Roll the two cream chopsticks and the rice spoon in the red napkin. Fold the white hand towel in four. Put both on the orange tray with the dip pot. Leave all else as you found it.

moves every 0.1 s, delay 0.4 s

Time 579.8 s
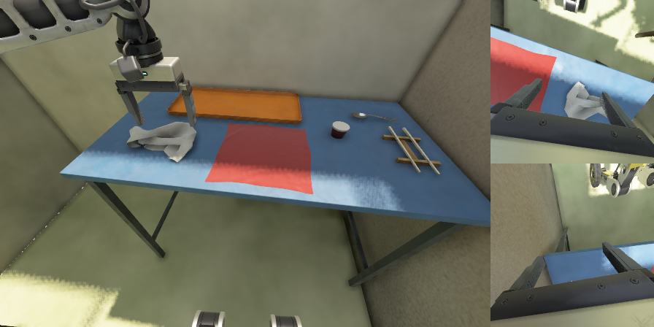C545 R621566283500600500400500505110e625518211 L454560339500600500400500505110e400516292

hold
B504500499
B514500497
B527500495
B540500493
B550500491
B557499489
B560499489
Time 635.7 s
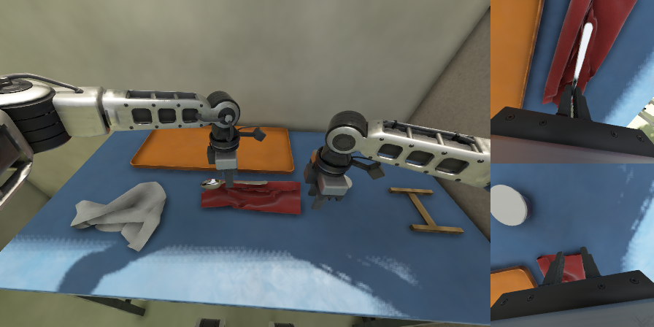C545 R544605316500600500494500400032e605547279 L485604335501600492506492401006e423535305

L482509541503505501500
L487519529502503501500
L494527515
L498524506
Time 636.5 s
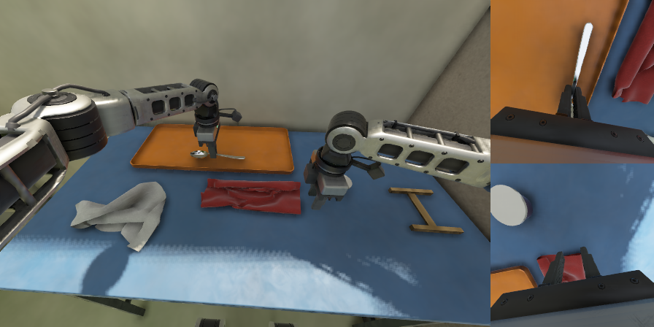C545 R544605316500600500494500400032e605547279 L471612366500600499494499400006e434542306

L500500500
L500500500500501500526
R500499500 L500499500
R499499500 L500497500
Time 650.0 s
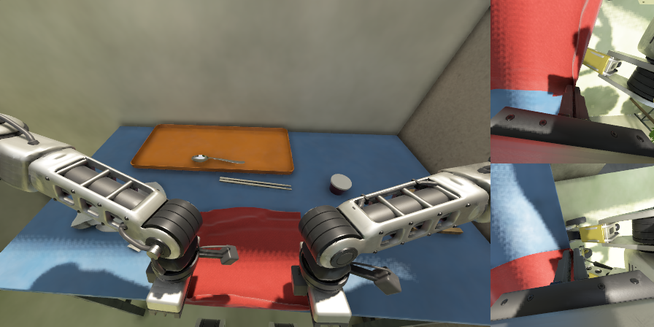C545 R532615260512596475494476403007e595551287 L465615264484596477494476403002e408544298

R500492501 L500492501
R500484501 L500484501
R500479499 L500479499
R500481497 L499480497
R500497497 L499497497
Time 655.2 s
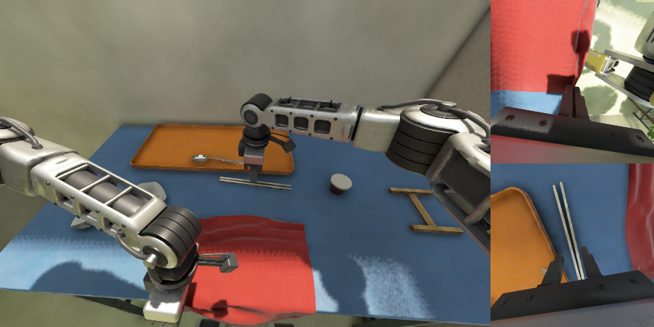C545 R506609341498600501485500401034e566543301 L465615262485596477494476403002e408544298

R508505498502500517500
R506507498503500514500
R504509499502500511500
R501511500
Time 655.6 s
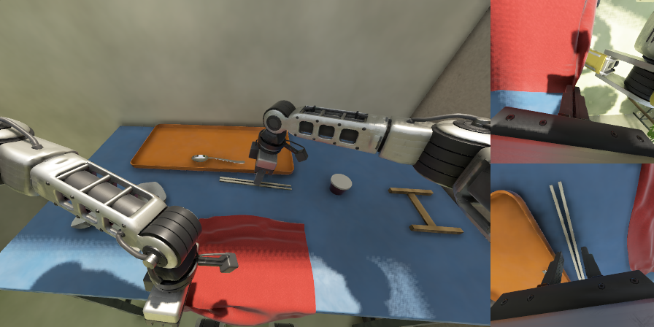C545 R509611341475597504484500401034e580548296 L465615262485596477494476403002e408544298

R500511500
R499507500500500500500
hold
hold
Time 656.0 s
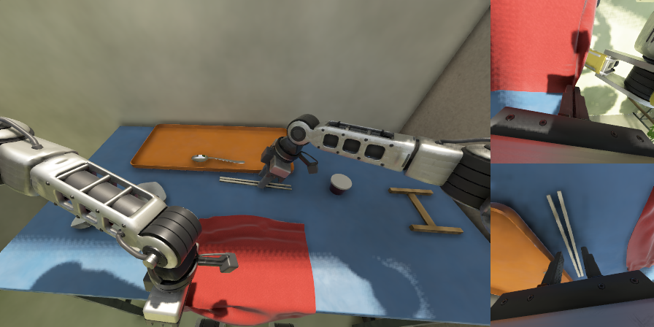C545 R511614340460592506485500401034e587553291 L465615262485596477494476403002e408544298

hold
R500500500500502500466
R500500500499502500500
hold
R500500500501498500500
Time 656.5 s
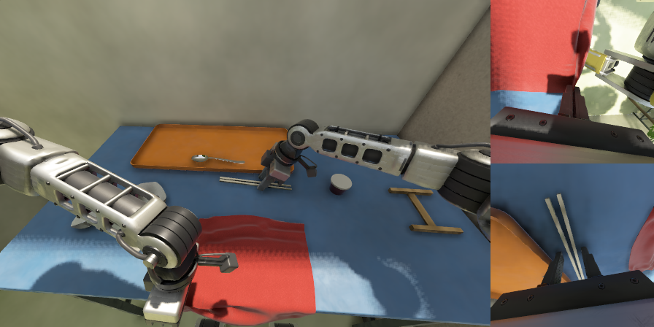C545 R511617341460591506484500401034e587554291 L465615262484596477494476403002e408544298

hold
hold
hold
hold
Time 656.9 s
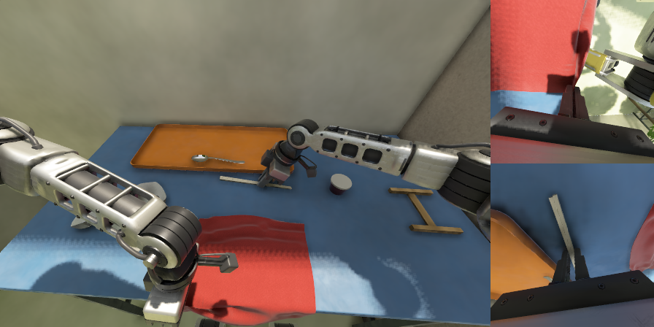C545 R511617341460591506483499401010e587554291 L465615262484596477494476403002e408544298

hold
R500493500e501493502
R500486498
R499479488500499500500
R498478476
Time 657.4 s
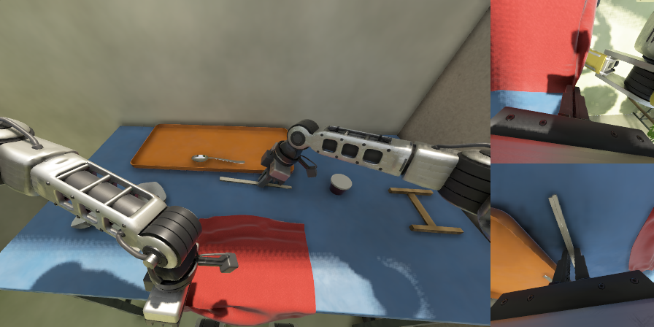C545 R511617340460591507484500401010e587554291 L465615262484596477494476403002e408544298

R496485465500498500500
R495495456499497500500
R496500452
R496500451500498500500e513499491
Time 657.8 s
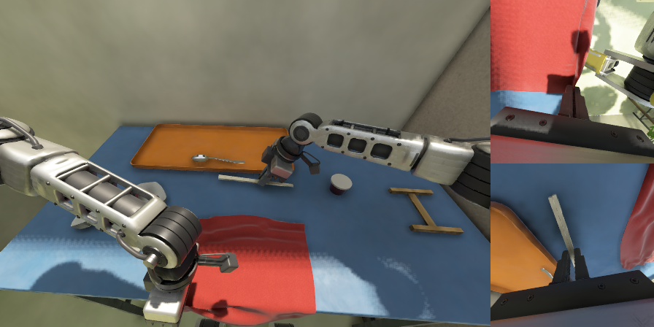C545 R510609335460591507485501401010e591550290 L465615262485596477494476403002e408544298

R495500451500497500500
R495500452
R495501452499498500500
R496504454499497500500
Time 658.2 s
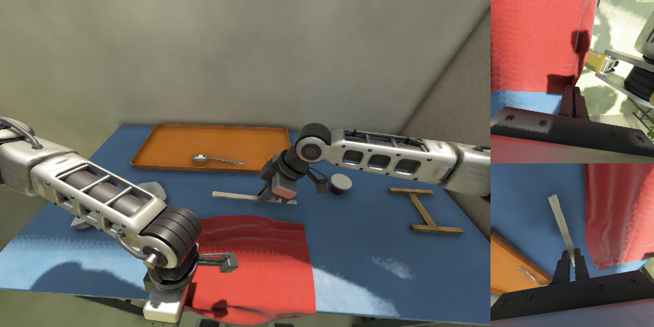C545 R508607315460591505489501401010e597550286 L465615262484596477494476403002e408544298

R497513466
R497521480
R498520491500499500500
R500513498
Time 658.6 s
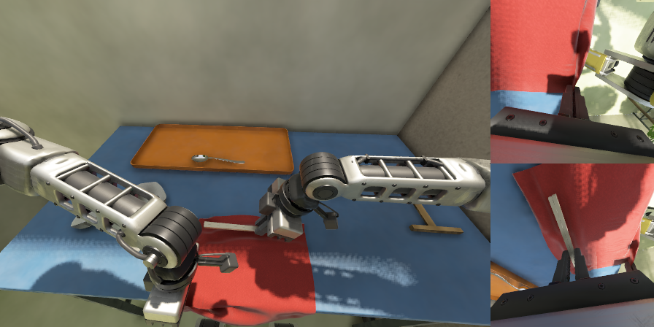C545 R506608294460591503492500400010e600552283 L465615262485596477494476403002e408544298

R501506500
hold
R500500500
hold
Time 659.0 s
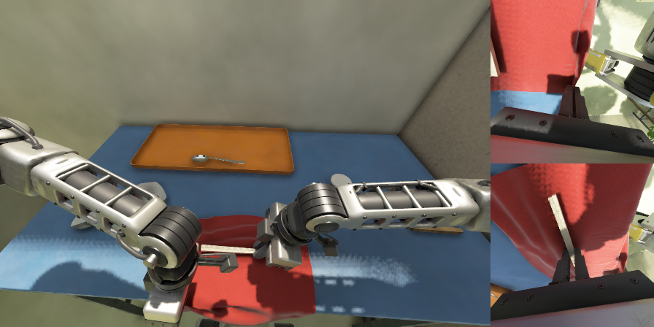C545 R505616288460591503494500400010e599557281 L465615262484596477494476403002e408544298

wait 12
R500499500500500500514 L500499500500500500522
R500498500 L500497500
R501497500 L499493501
R502496500 L498487503
R503494500 L497476511e492477499
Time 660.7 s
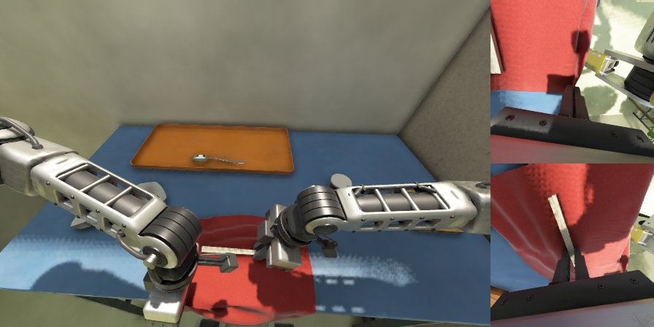C545 R505616288460591503493500400012e599557281 L465615262484596477494476403004e408544298

R504492500 L497468523e487472496
R507487500 L499473536501500499500e487476494
R510484501e510487497 L501484547503500498500
R513488504500500499500 L503493552504500498500
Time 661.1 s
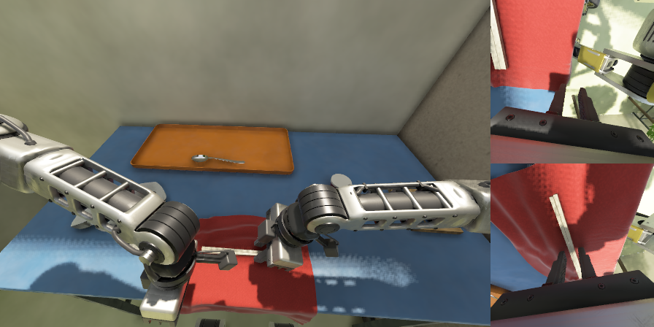C545 R506615288460591503493500400024e600556281 L465610263484596477494476403024e406539298

R515493507500500498500 L503499554504500498500
R516496508499500495500 L503502554504500498500
R515498508499500493500 L503502554504499498500
R515499508499500492500 L504501553504499497500
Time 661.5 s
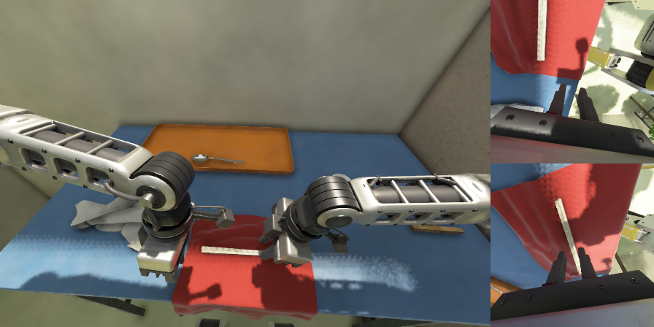C545 R509609288460591503493500400024e603553280 L465600278486597479493478403024e402531296

R517499508499500492500 L504501553504500497500
R518500510500500492500 L504501554504500498500
R519500511500500492500 L504501554505500498500
R520500510499500492500 L504501553505500497500e516500509
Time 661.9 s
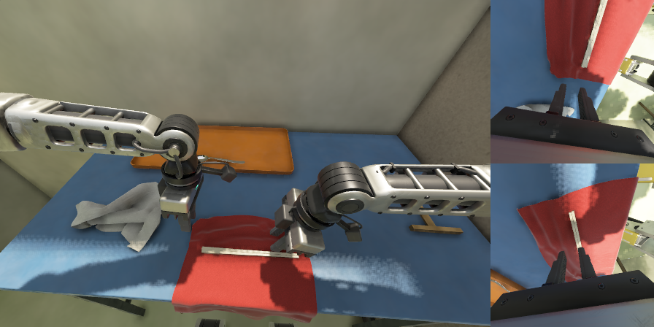C545 R516607292467594502493500400024e605548279 L466601305490598485494484401024e404531297

R520500510499500492500 L504501553504500497500e520500510
R520500511500500492500 L504501554504500498500
R520500511500500492500 L504502554505500498500
R520499511500500493500 L504503554505499497500
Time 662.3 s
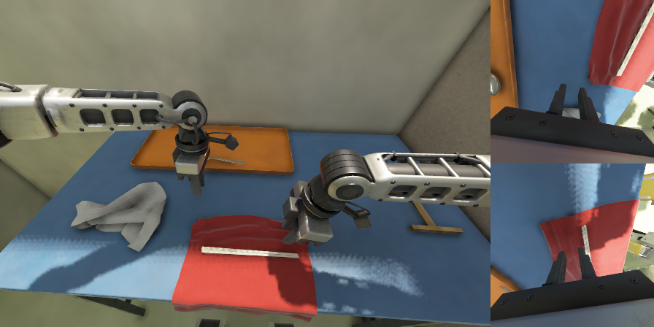C545 R523607296478597502493500400024e606546279 L468601325494599490493489401024e408532299

R519499511499500493500 L504506551505499497500
R516500509499500493500 L503514536504500499500
R512500506500500495500 L502520519
R507499503 L501514508
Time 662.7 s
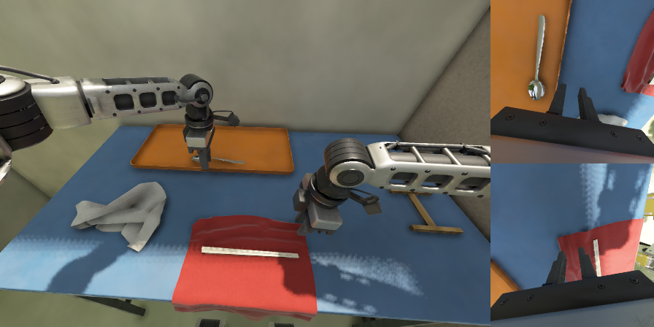C545 R534607301491600501493500400024e607542279 L470601352498600496493496400024e422534305

R502500501500500499500 L501505503
R500500500
hold
L500501499500500499500
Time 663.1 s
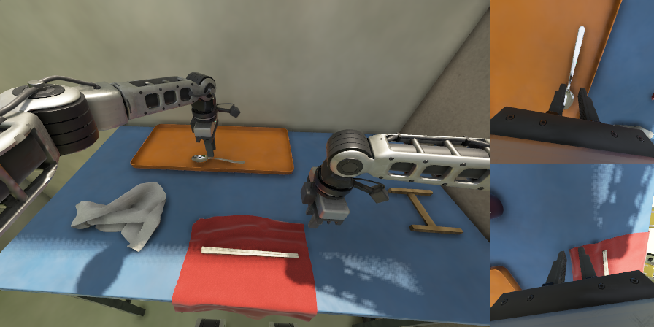C545 R540607304499600500494500400024e607541279 L471607365500600499494499400024e432539307

L500502500499500496500
L500504501497499493500
L499507502495499491500
L499508501494499489500
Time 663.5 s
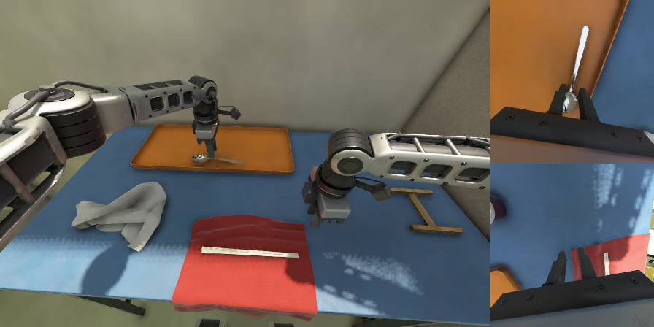C545 R540607304500600500494500400024e607541279 L471607366500600500494500400024e432539307

L500511501495499491500
L501512501497500495500
L502511499499500498500
L501509499
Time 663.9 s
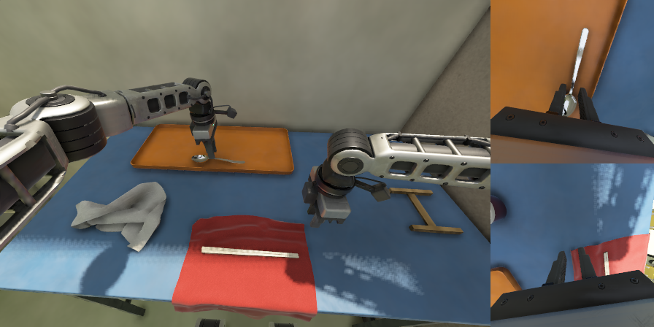C545 R540607304500600500494500400024e607541279 L471609366509599496494496400024e432541306

L500506500
L500502500500500500500
hold
hold
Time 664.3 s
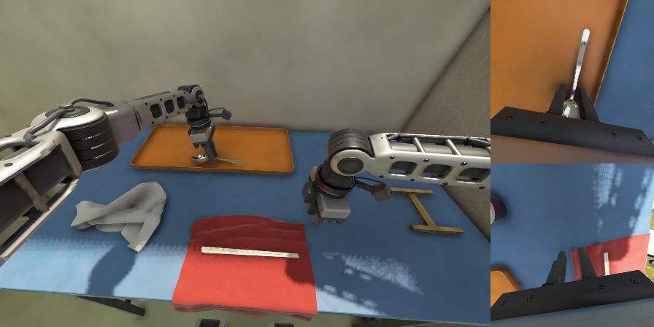C545 R540607304500600500493500400024e607541279 L471614366519598490494491401024e435546306

L500500501500501500476
L500500501501502500500
L500500500500501500500
L499500500500498500500
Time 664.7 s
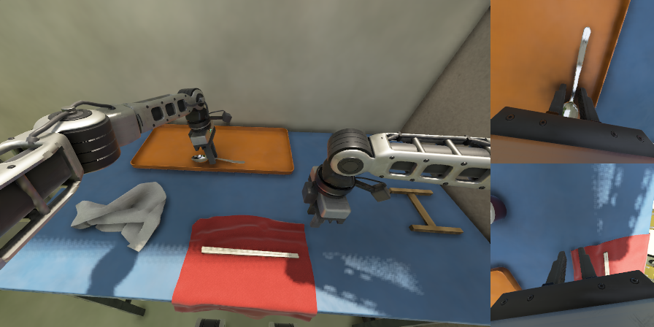C545 R540607304500600500493500400024e607541279 L471616366519598490495491401024e435546306

hold
hold
hold
L500493499
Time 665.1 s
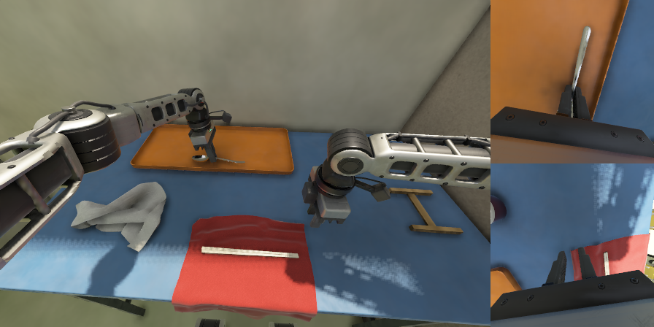C545 R540607304500600500493500400024e607541279 L471616366518598490493492401005e435546306

L501485497
L503478488
L506475477
L510481466
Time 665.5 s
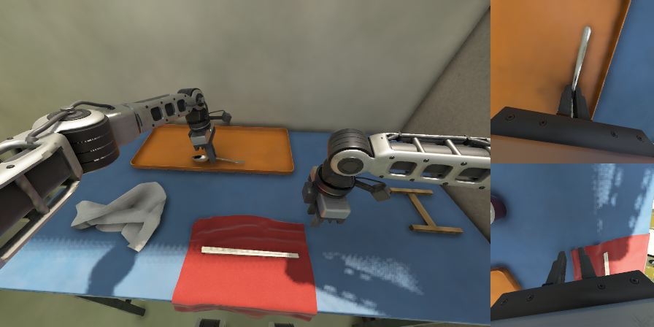C545 R540607304500600500493500400024e607541279 L471615366519598491495492400005e434546306

L515492456501500500500
L518499450
L518500449501501499500
L518500449501501499500e483494493
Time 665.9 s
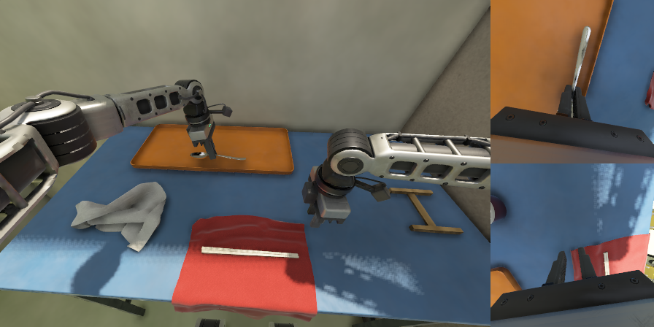C545 R540607304500600500494500400024e607541279 L472607361519598491495492400005e425541305

Re500495501 L518501449501500500500
L518500450501500500500
L518500450501501500500
L518501450501501500500
